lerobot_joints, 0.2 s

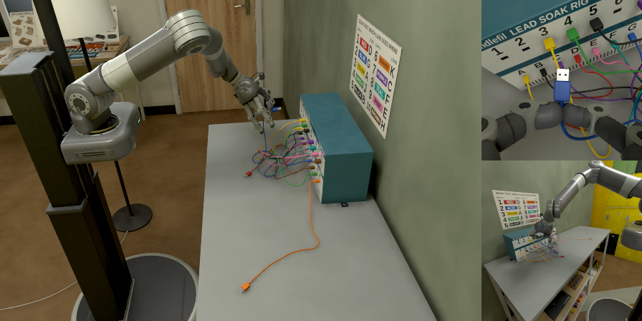R joints 17 58 64 115 85 -78 69, 659 239 206, 69 -8 -72, -36 -90 -25, 0, tips 0 -11 159, 30 95 176, 0 9 161, -30 95 176. Torso joints 890. Base. Camera 477 -1133 893, 3 83 -55, 100 -7 -5
{"j1.pos": 17.3, "j2.pos": 58.5, "j3.pos": 63.9, "j4.pos": 115.3, "j5.pos": 84.9, "j6.pos": -78.2, "j7.pos": 68.6, "grip.pos": 0, "thumb_x.pos": 0.0, "thumb_y.pos": -11.1, "thumb_z.pos": 158.8, "index_x.pos": 30.3, "index_y.pos": 94.7, "index_z.pos": 176.1, "middle_x.pos": 0.0, "middle_y.pos": 8.6, "middle_z.pos": 161.3, "ring_x.pos": -30.3, "ring_y.pos": 94.9, "ring_z.pos": 176.1, "t1.pos": 890.2, "forward.pos": 0.0, "left.pos": 0.0, "turn_left.pos": 0.0}

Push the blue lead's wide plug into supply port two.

{"j1.pos": 11.4, "j2.pos": 59.7, "j3.pos": 61.8, "j4.pos": 110.0, "j5.pos": 87.8, "j6.pos": -81.0, "j7.pos": 60.9, "grip.pos": 0, "thumb_x.pos": 0.0, "thumb_y.pos": 4.6, "thumb_z.pos": 147.7, "index_x.pos": 30.3, "index_y.pos": 94.5, "index_z.pos": 176.2, "middle_x.pos": 0.0, "middle_y.pos": -16.5, "middle_z.pos": 143.2, "ring_x.pos": -30.3, "ring_y.pos": 94.6, "ring_z.pos": 176.2, "t1.pos": 889.4, "forward.pos": 0.0, "left.pos": 0.0, "turn_left.pos": 0.0}
